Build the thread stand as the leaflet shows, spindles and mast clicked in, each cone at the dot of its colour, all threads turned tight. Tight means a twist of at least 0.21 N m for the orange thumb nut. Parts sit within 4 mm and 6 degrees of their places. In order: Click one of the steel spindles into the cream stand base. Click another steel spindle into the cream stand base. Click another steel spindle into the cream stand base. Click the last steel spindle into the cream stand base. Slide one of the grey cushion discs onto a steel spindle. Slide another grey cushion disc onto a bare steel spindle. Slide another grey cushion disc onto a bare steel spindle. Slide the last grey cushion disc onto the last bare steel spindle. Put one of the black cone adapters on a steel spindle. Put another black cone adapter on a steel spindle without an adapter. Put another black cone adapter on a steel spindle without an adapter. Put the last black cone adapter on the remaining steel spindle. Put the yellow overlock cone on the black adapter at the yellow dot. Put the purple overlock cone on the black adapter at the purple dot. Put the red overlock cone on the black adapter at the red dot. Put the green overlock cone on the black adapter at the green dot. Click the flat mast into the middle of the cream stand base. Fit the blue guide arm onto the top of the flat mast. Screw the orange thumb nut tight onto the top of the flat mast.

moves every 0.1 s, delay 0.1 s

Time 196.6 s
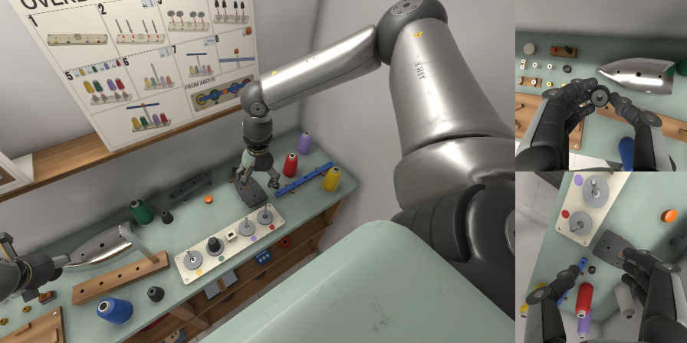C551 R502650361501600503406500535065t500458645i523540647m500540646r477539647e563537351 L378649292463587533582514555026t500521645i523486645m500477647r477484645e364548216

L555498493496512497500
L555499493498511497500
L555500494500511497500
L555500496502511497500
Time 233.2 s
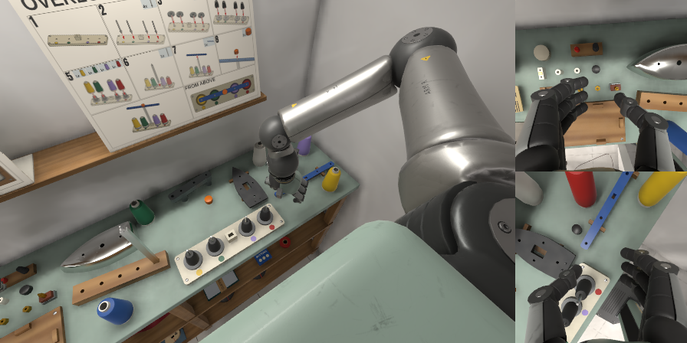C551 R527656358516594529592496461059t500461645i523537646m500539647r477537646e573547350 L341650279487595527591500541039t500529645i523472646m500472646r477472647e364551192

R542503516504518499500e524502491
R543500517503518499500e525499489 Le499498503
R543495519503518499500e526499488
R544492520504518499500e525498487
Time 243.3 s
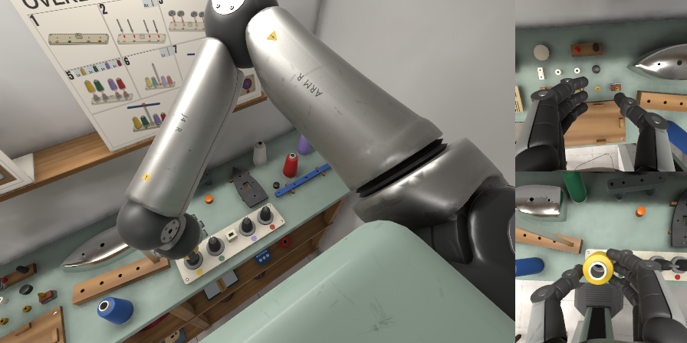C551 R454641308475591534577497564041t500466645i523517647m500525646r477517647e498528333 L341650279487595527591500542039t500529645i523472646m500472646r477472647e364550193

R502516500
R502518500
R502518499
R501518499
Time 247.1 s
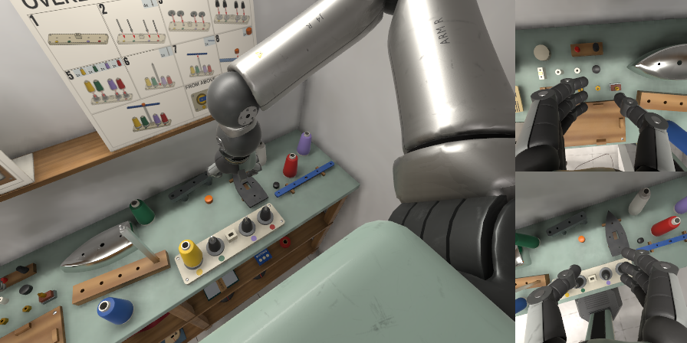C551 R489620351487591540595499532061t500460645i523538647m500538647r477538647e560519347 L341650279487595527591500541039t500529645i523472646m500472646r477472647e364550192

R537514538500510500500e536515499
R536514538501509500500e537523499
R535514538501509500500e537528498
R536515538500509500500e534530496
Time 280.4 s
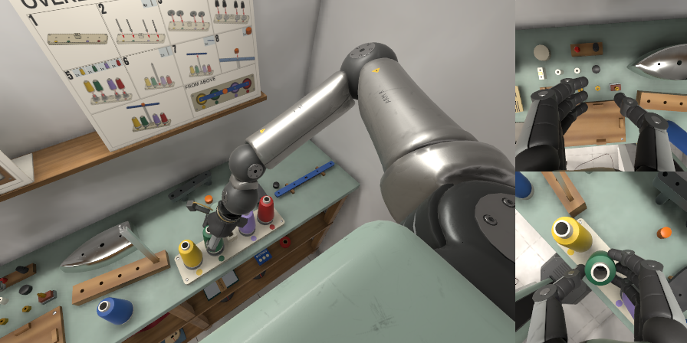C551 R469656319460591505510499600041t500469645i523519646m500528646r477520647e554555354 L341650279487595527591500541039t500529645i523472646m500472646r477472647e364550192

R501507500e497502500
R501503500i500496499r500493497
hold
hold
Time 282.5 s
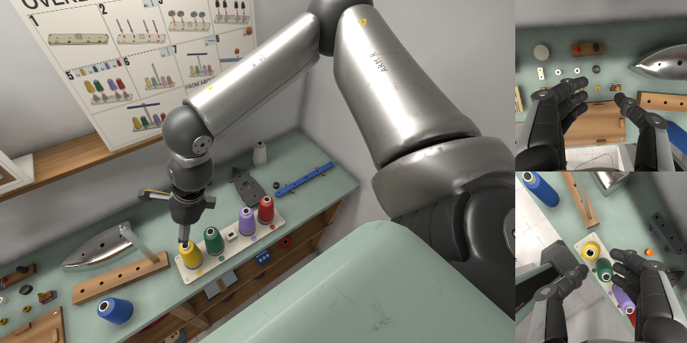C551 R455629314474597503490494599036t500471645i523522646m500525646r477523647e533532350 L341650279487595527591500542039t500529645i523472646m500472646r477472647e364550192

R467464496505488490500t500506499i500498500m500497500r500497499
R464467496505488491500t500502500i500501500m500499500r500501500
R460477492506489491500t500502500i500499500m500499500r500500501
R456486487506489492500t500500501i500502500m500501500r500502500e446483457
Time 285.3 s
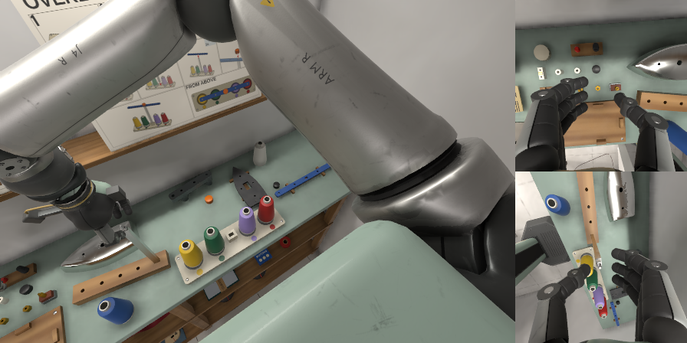C551 R425618306495599512459487590031t500475645i523524647m500524646r477524646e493516323 L341650279487595527591500542039t500529645i523472646m500472646r477472647e364550193

R503513499
R502511499t500504500i500497500m500497500r500497500
R502511499t500506500i500495500m500496500r500496500
R502509500m500496500r500496500
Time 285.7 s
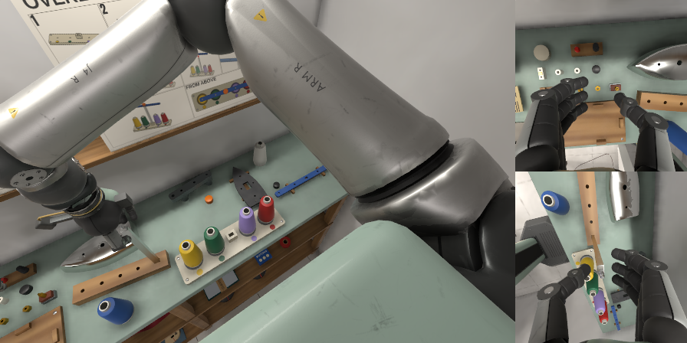C551 R426624306495599511459487590029t500476645i523523647m500523646r477522646e491520324 L341650279487595527591500541039t500529645i523472646m500472646r477472647e364550193

Rt500506500i500495500m500496500r500496500
Rt500506500i500495500m500496500r500496500
Rt500506500i500495500m500496500r500496500
Rt500506500i500495500m500496500r500496500
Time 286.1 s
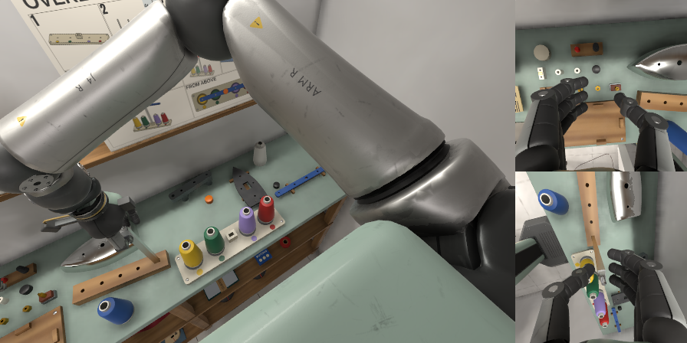C551 R426626306495599511459487590017t500483645i523517647m500518646r477518646e491521324 L341650279487595527591500542039t500529645i523472646m500472646r477472647e364550193

Rt500506500i500495500m500496500r500496500
Rt500506500i500495500m500496500r500496500
Rt500506500i500495500m500496500r500496500
Rt500501499i500495500m500501500r500495500
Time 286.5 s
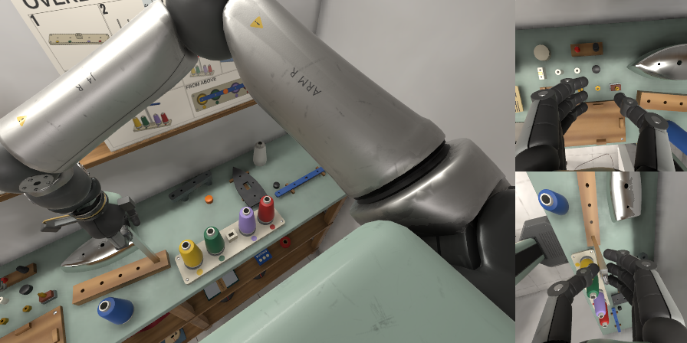C551 R426626306495599511459487590008t500489645i523511647m500514647r477513646e491521324 L341650279487595527591500542039t500529645i523472646m500472646r477472647e364550193

Rt500500499i500495500m500500499r500495500
Ri500495500m500500499r500495500
Rm500499500r500495500
Rt500501500i500499500r500500499
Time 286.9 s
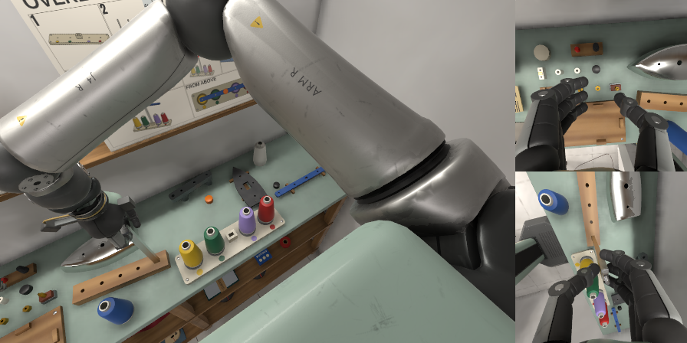C551 R426626306495599511459487590009t500489645i523506647m500515646r477508647e491521324 L341650279487595527591500542039t500529645i523472646m500472646r477472647e364550193

Rt500506498i500498499m500497499r500499499
Rt500511495i500496497m500495498r500497498
Rt500513494i500495497m500493497r500496498
Rt500510495
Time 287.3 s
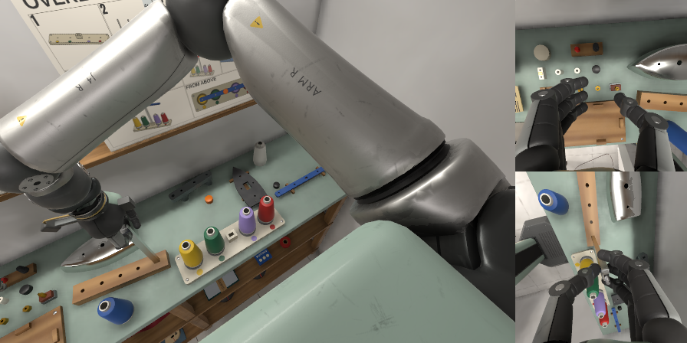C551 R426626306495599511459487590006t500491644i523503646m500515647r477506645e491521324 L341650279487595527591500541039t500529645i523472646m500472646r477472647e364550193

Rm500490497r500497499
hold
R502495499r500499500
R501488499t500508497i500499500
R501483500
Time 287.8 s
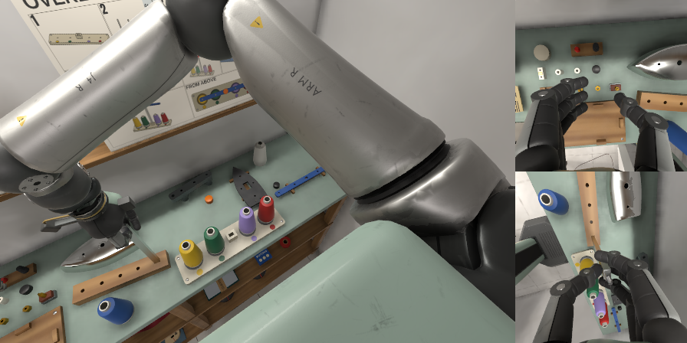C551 R426626306495599511459487590005t500493643i523500644m500516647r477502644e491521324 L341650279487595527591500541039t500529645i523472646m500472646r477472647e364550193

R502482500
R503479502t500508496i500499500m500489496r500499500
R505474505
R513471512503499501500
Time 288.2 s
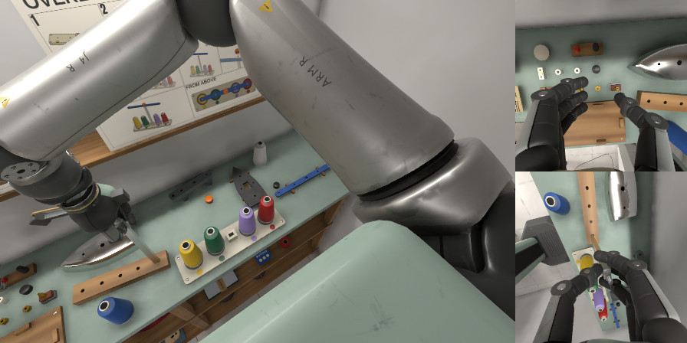C551 R426618306494599512459487590005t500494644i523499644m500516647r477502644e494516323 L341650279487595527591500541039t500529645i523472646m500472646r477472647e364550193

R523468520506498502500
R530469525509498502500
R534472527511498502500
R537474525512497502500e532468496
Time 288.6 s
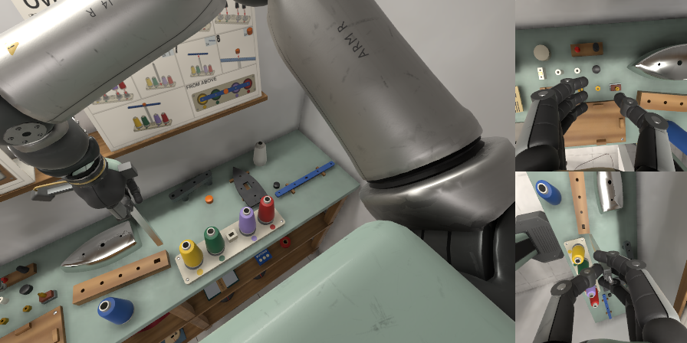C551 R434605315492598519457479588005t500494644i523499644m500517647r477501644e504506326 L342650279487595527591500541039t500529645i523472646m500472646r477472647e365550193

R540475522511497502500e535467494
R543476514508498501500e538475499
R547478504504498500500m500488496e541482503
R549483498500497499500e544488506
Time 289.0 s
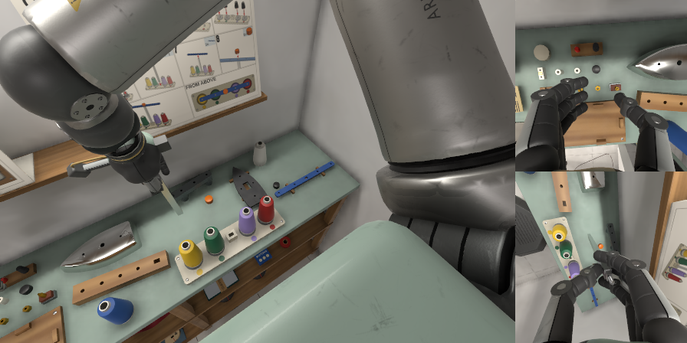C551 R453594325487593535455464581005t500494644i523499644m500517647r477501644e525492326 L341650279487595527591500542039t500529645i523472646m500472646r477472647e364550193

R550491494495497498500e546495510
R549503496492497497500
R546517503490498496500
R537530508489498496500
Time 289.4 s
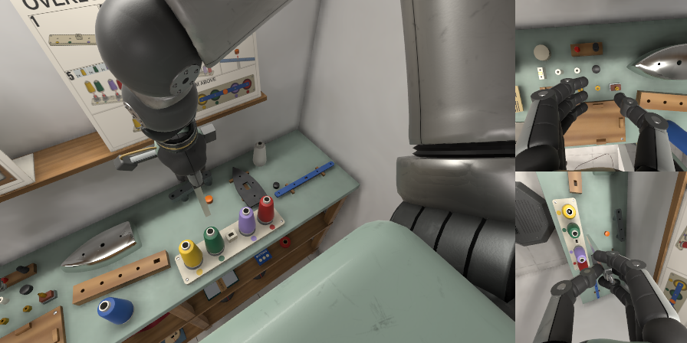C551 R471592323488595529450469581005t500494644i523499644m500517647r477501644e541491330 L341650279487595527591500541039t500529645i523472646m500472646r477472647e364550193

R527540509490498497500
R517540507493498498500
R509533503496499499500
R504523500498499500500t500507497m500487495e496513507
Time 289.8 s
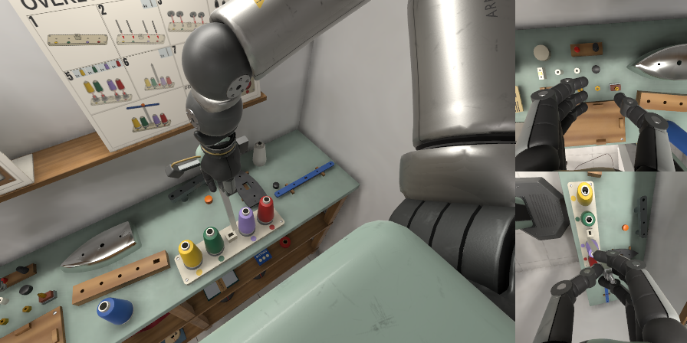C551 R482607326491598515447483583005t500494644i523499644m500517647r477501644e550503339 L341650279487595527591500541039t500529645i523472646m500472646r477472647e364550192

R502512498e495504502
R502504498e496501500
R502501499
hold
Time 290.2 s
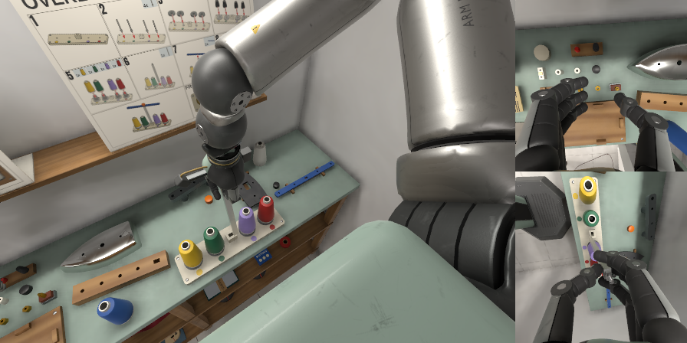C551 R483614326491599513446484583005t500494644i523499644m500516647r477501644e549506342 L341650279487595527591500541039t500529645i523472646m500472646r477472647e364550192

R501500501
R501501500
R502501499
R502500499
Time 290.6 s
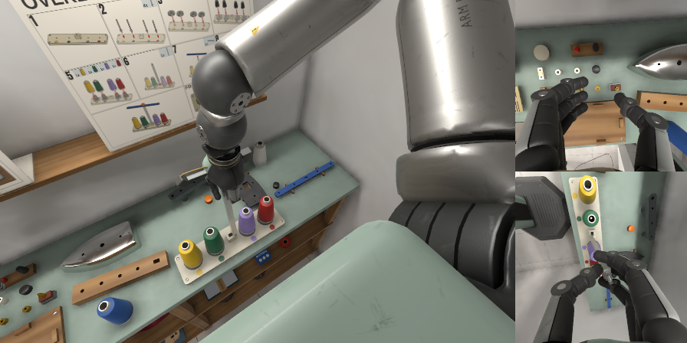C551 R483615327491599513446484583005t500493644i523499644m500516647r477501644e549507342 L341650279487595527591500542039t500529645i523472646m500472646r477472647e364550192

hold
R502500500
hold
hold
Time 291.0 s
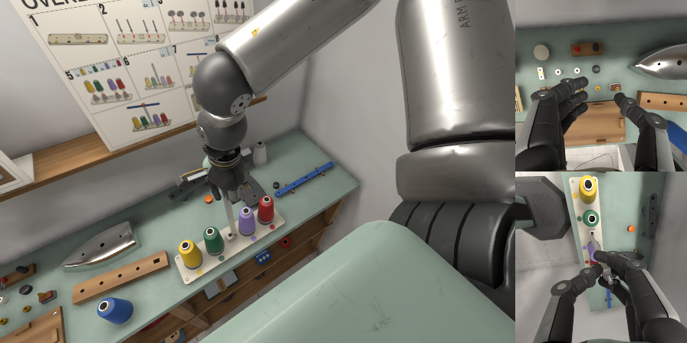C551 R483615327491599513446484583005t500493644i523499644m500516647r477501644e549507342 L341650279487595527591500541039t500529645i523472646m500472646r477472647e364550192

hold
R501500499
hold
hold
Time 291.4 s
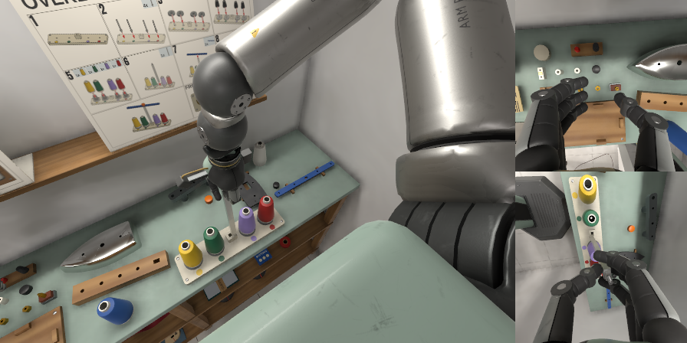C551 R483615327491599513446484583005t500493644i523499644m500516647r477501644e549507342 L341650279487595527591500541039t500529645i523472646m500472646r477472647e364550192

hold
R501499499
R500500498501500500500
R499501497
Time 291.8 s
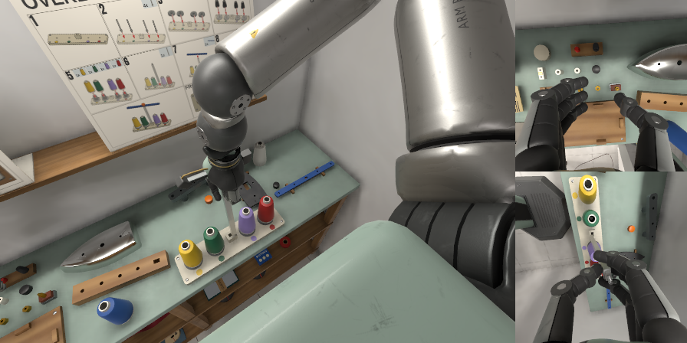C551 R483615327491599513446484583005t500493644i523499644m500516647r477501644e549507342 L341650279487595527591500542039t500529645i523472646m500472646r477472647e364550192

R499501497501499501500
R499500497
R499500497
R499500497501500501500
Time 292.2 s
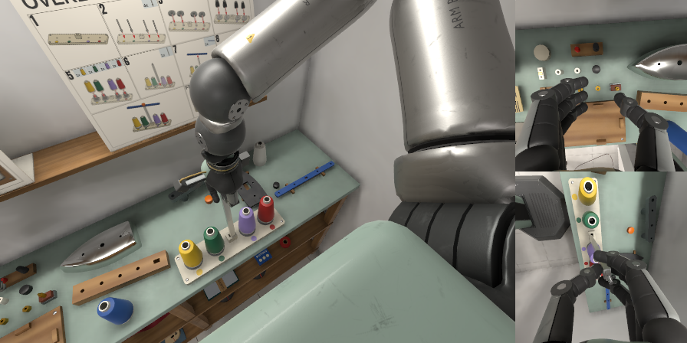C551 R482616326491599514445483582005t500493644i523499644m500516647r477501644e547507342 L341650279487595527591500541039t500529645i523472646m500472646r477472647e364550192

R499500497
R500500498
hold
R501500500
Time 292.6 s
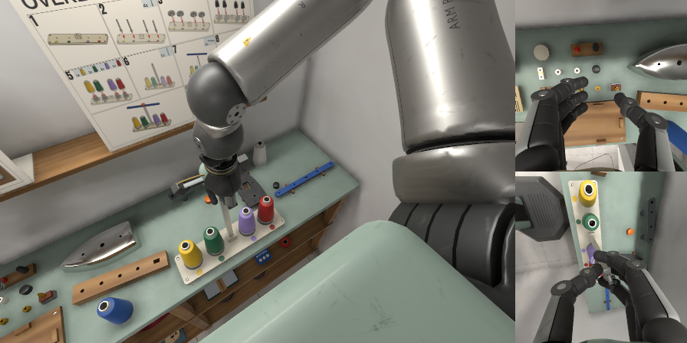C551 R481616325490598515446482582005t500493644i523499644m500516647r477501644e545507342 L341650279487595527591500541039t500529645i523472646m500472646r477472647e364550192

Rt500507497m500486495
hold
R502499499
hold
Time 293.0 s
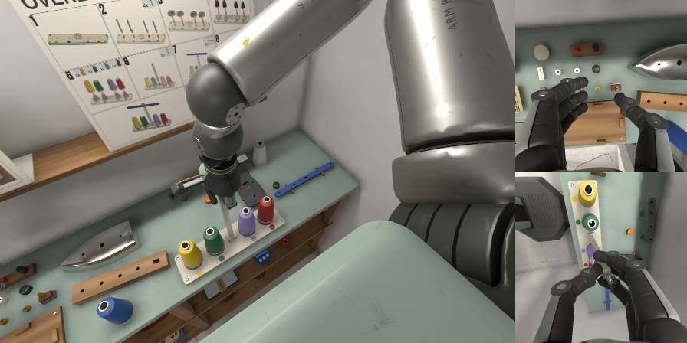C551 R481616325490598515446482582005t500493644i523499644m500516647r477501644e545507342 L341650279487595527591500541039t500529645i523472646m500472646r477472647e364550192

hold
hold
hold
hold
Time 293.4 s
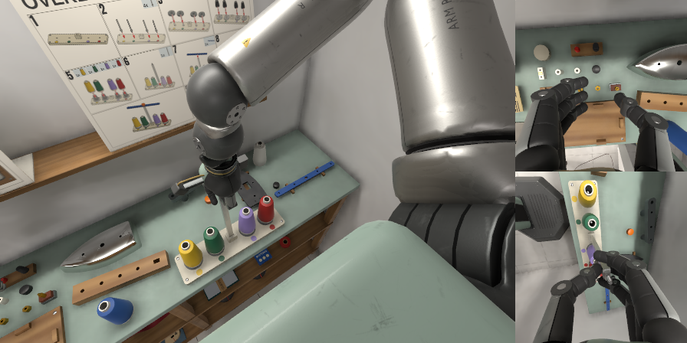C551 R481616325490598515446482582005t500493644i523499644m500516647r477501644e545507342 L341650279487595527591500541039t500529645i523472646m500472646r477472647e364550192

hold
hold
hold
R502500499
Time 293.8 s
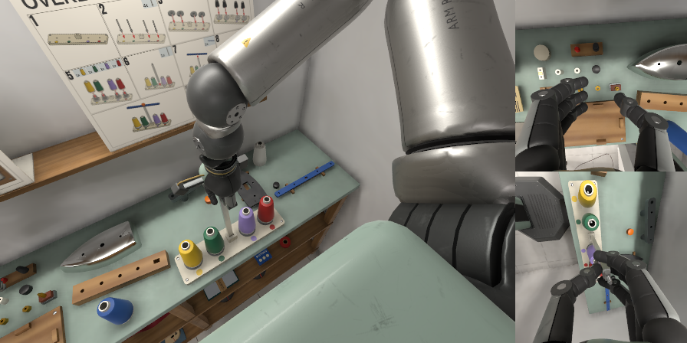C551 R481616325490598515446482582005t500493644i523499644m500516647r477501644e545507342 L341650279487595527591500542039t500529645i523472646m500472646r477472647e364550192

R502501499
hold
R502500500
hold
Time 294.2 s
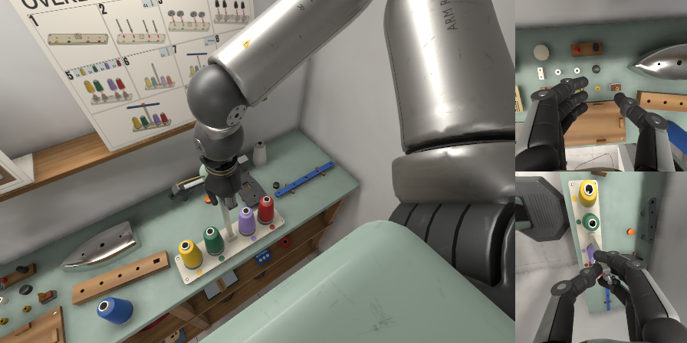C551 R481617324490598515446482582005t500493644i523499644m500516647r477501644e545508342 L341650279487595527591500542039t500529645i523472646m500472646r477472647e364550192

hold
R502500499
R502501499
R502502500
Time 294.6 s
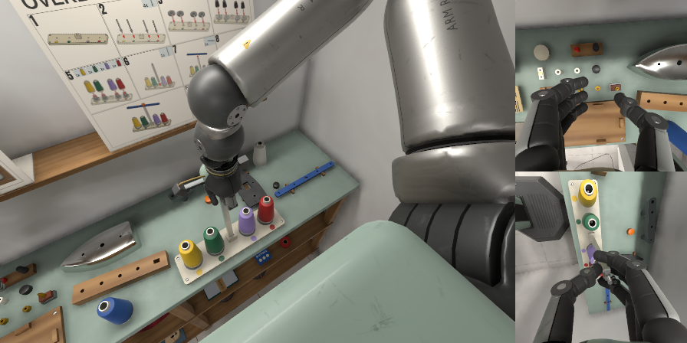C551 R481617325490598515446482582005t500493644i523499644m500516647r477501644e545508342 L341650279487595527591500541039t500529645i523472646m500472646r477472647e364550192

R502503500
R502503499
R502504499
R501504500
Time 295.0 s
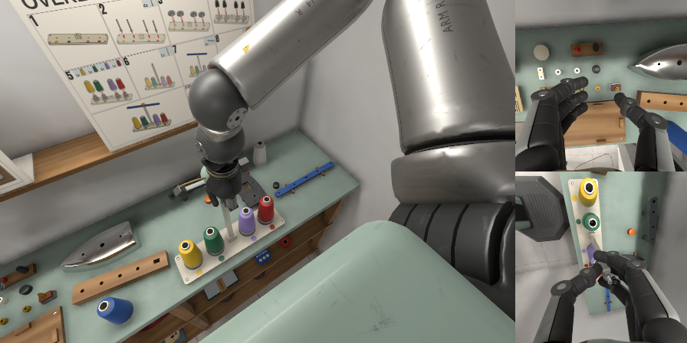C551 R481619325490598515446482582005t500493644i523499644m500516647r477501644e545509343 L341650279487595527591500542039t500529645i523472646m500472646r477472647e364550192

R501504500
R502504499
R502505499
R502505499
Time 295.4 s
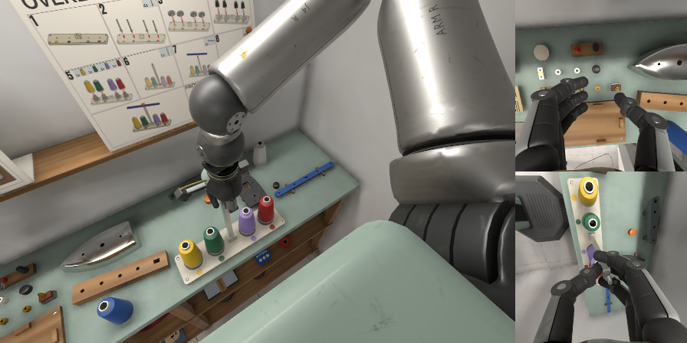C551 R481621325490598515446482582005t500493644i523499644m500516647r477501644e544510343 L341650279487595527591500541039t500529645i523472646m500472646r477472647e364550192

R501505500
R501504500
R501504499
R502504499
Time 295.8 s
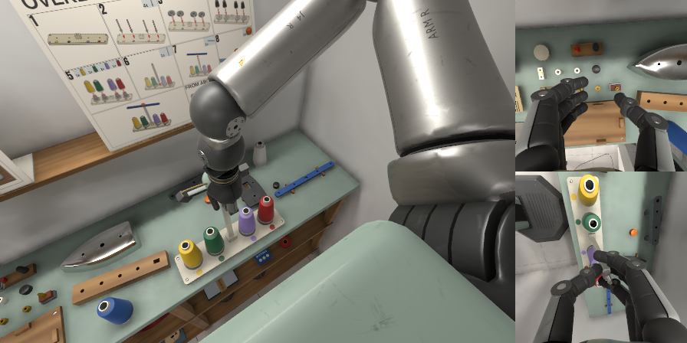C551 R481623325490598515446482582005t500493644i523499644m500516647r477501644e542512344 L341650279487595527591500541039t500529645i523472646m500472646r477472647e364550192

R502505500e496501500
R502505500
R501504500
R501504499
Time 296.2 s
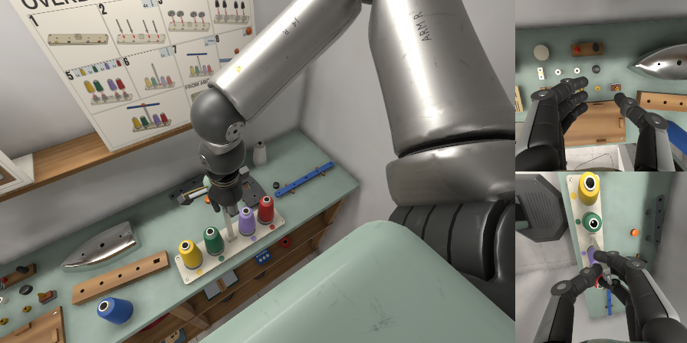C551 R481626325490598515446482582005t500493644i523499644m500516647r477501644e541513345 L341650279487595527591500542039t500529645i523472646m500472646r477472647e364550192

R502499499
hold
hold
hold
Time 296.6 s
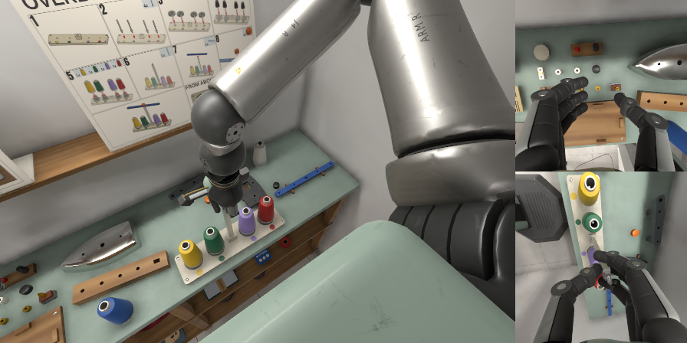C551 R481626325490598515446482582005t500493644i523499644m500516647r477501644e541513345 L341650279487595527591500542039t500529645i523472646m500472646r477472647e364550193

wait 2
Rt500508497i500499500m500485494r500499500
R503500500t500515493i500495498m500481492r500495498
R505500501t500518490i500493497m500480491r500493497
R506501501500499500500t500518490m500479490
R505502501m500478490
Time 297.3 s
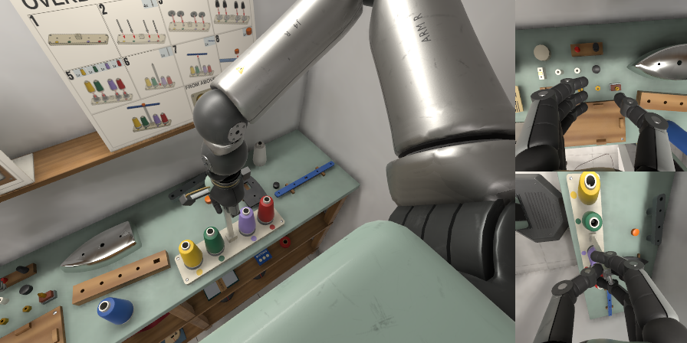C551 R482626325490598515446482582004t500495644i523494642m500516647r477496642e542513345 L341650279487595527591500541039t500529645i523472646m500472646r477472647e364550193

R504504500t500516491m500477490
R503506500t500515492
R502507500m500476490
R502509500
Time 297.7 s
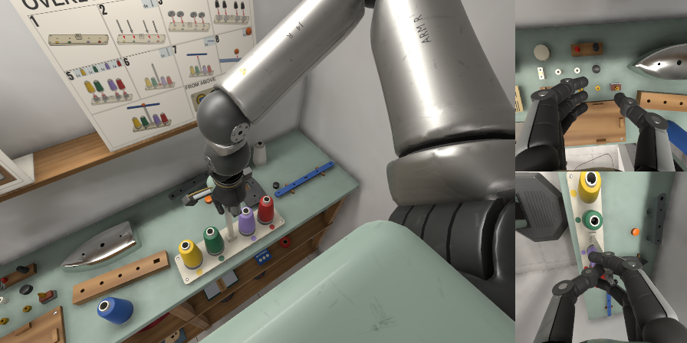C551 R483627325489598516445481581004t500496643i523492641m500518646r477494641e543514346 L341650279487595527591500542039t500529645i523472646m500472646r477472647e364550193

R503511500
R505511500t500518489m500480494
R504512500m500480494
R504513501t500515491
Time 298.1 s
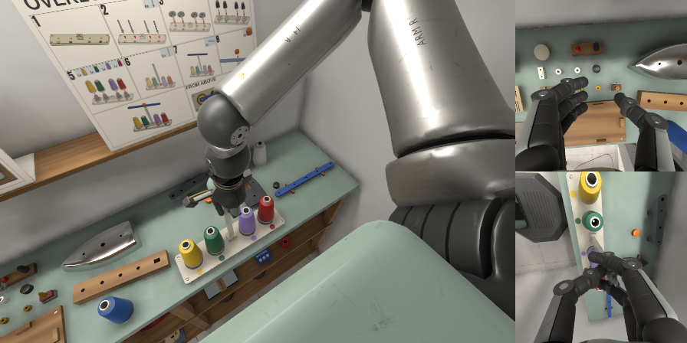C551 R483629325489598516445481581002t500502640i523492641m500522648r477494641e542515347 L341650280487595527591500542039t500529645i523472646m500472646r477472647e364550194

R503509503
R501500501500500500500t500510495
hold
hold
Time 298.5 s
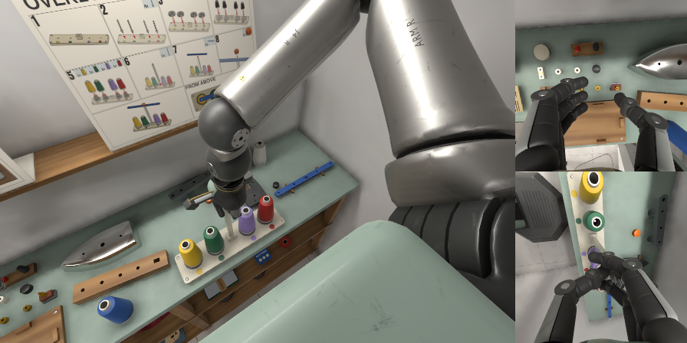C551 R483629325488598516445480581002t500504638i523492641m500524649r477494641e541515346 L341650280487595527591500542039t500529645i523472646m500472646r477472647e364550194

hold
hold
R501501502
hold
hold
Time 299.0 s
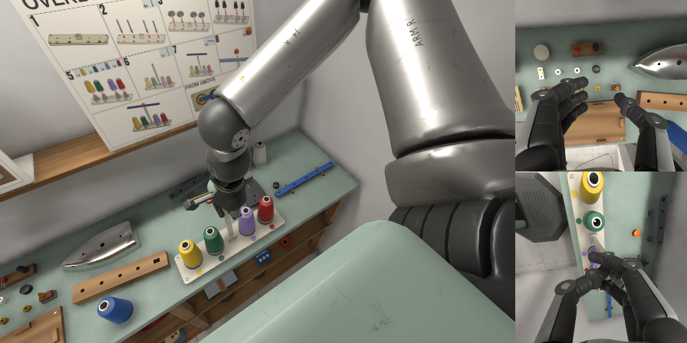C551 R483629324489598516445480581002t500504639i523492641m500524649r477494641e541515346 L341650279487595527591500541039t500529645i523472646m500472646r477472647e364550193

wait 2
Rt500507496m500485496
Rt500501499m500497499
Rt500499500i500501500m500501500r500501500
hold
Rt500499500i500502500r500502500
R501498501t500501500i500501500r500501500
R501488501t500498500i500503500m500502499r500503500
R501477501t500490502i500511502m500504499r500511502
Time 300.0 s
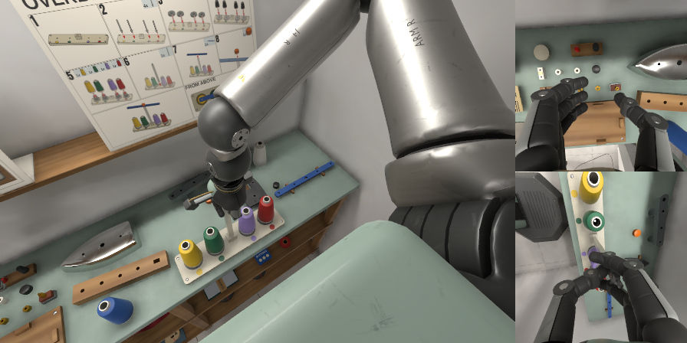C551 R483629324489598516445481581006t500501639i523493641m500525649r477496641e542515346 L341650279487595527591500541039t500529645i523472646m500472646r477472647e364550193

R500471500t500481503i500520504m500505498r500517504
R501470499500502500500t500474504m500506498r500518504
R502470501499506500500i500519504m500507499r500519504
R502470503499511500500t500487502i500516502r500515502e509482489
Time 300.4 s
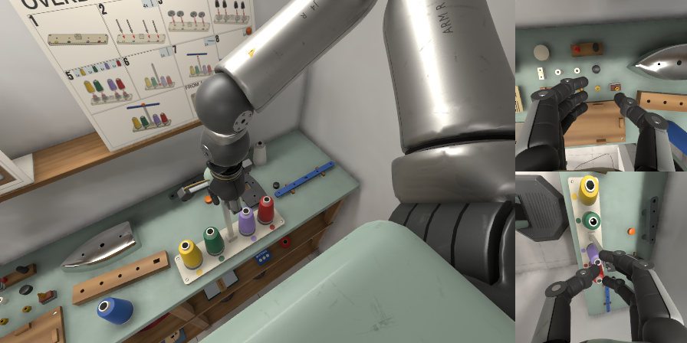C551 R483618325489598516446480582026t500486643i523509644m500530647r477510644e546508343 L341650279487595527591500541039t500529645i523472646m500472646r477472647e364550192

R503468508499515500500i500513501m500503499
R506469513499517499500i500507501m500500499r500506501
R509474519499518499500m500498500
R511481524500519500500m500497500
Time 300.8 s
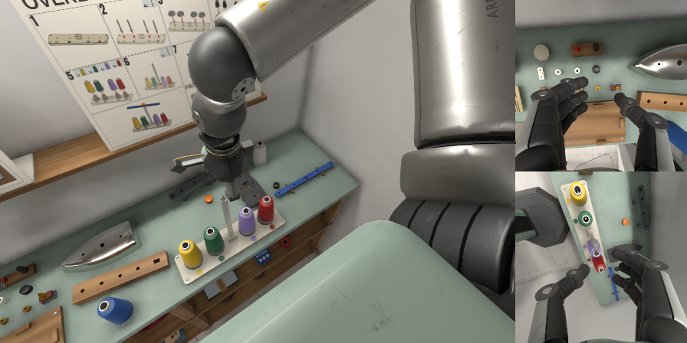C551 R484605328493598516463482591043t500473644i523525646m500534646r477524646e552501339 L341650279487595527591500542039t500529645i523472646m500472646r477472647e364550193

R513490526500519500500i500501500
R514497526499518499500m500497500
R514502524499518499500m500497500
R515506523500519500500m500497500e505505503
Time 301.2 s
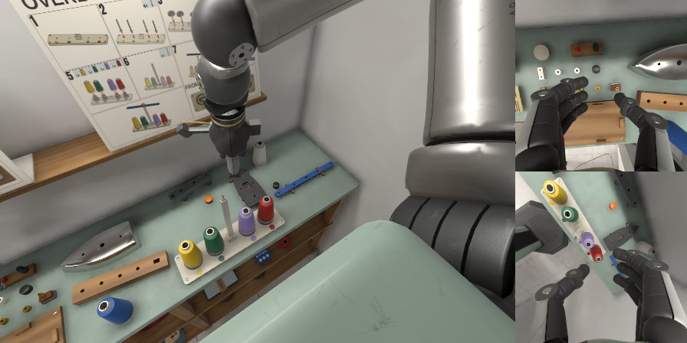C551 R488600339498599517490483598041t500473644i523526647m500532646r477526647e558502338 L341650279487595527591500541039t500529645i523472646m500472646r477472647e364550193

R515509520500518500500m500497500
R516511518500518500500m500497500
R516513516500518500500m500497500
R516515514500519500500
